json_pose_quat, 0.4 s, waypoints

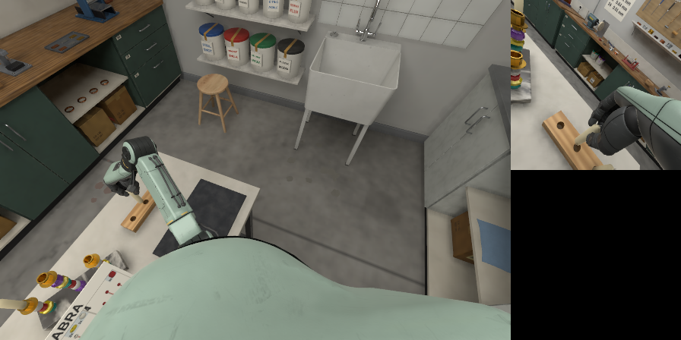R 629 278 146, 0 1 -100, 41 91 1, 12, tips 20 41 149, 31 73 150, 8 71 150, -13 49 74. Base. Camera 99 -23 878, 53 -18 -83, -32 -95 0
{"arm": {"position": [0.629, 0.278, 0.146], "rotation": [0.001, 0.211, 0.977, 0.003], "gripper": 0.012, "thumb": [0.020, 0.041, 0.149], "index": [0.031, 0.073, 0.150], "middle": [0.008, 0.071, 0.150], "ring": [-0.013, 0.049, 0.074]}, "base": [0.000, 0.000, 0.000]}

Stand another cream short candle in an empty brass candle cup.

{"arm": {"position": [0.560, 0.322, 0.195], "rotation": [0.000, 0.274, 0.962, 0.000], "gripper": 0.000, "thumb": [0.020, 0.047, 0.147], "index": [0.031, 0.070, 0.149], "middle": [0.008, 0.068, 0.149], "ring": [-0.013, 0.049, 0.073]}}
